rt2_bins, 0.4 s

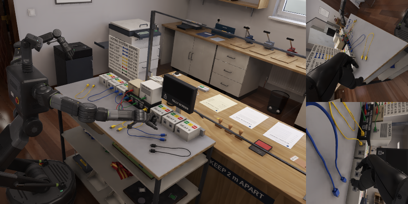R 577 -649 931, 59 -41 -70, 57 82 0, 18, tips 15 24 124, 15 70 126, 6 44 74, -10 40 66, -21 39 60. L 503 395 1075, 35 0 -94, 0 100 0, 20, tips 15 -22 124, 15 -71 126, 7 -43 74, -10 -40 66, -21 -39 59. Base. Camera -480 -1668 1941, 61 62 -49, 74 -66 9

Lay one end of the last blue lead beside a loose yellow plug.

0 129 127 128 128 128 128 208 128 128 128 128 128 128 128 128 128 128 128 128 128 128 128 128 128 128 128 128 128 201 128 128 128 128 128 128 128 128 128 128 128 128 128 128 128 147 87 128
